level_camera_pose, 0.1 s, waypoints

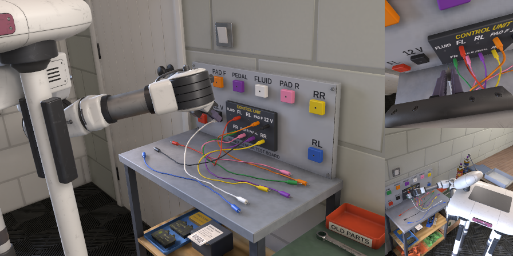R 53 442 1306, 55 71 43, 62 0 -79, 11. Camera 572, -2 34 94, 100 7 0
R513611577555571543562500421011

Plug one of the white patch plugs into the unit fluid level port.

R519610581555571544563500422000
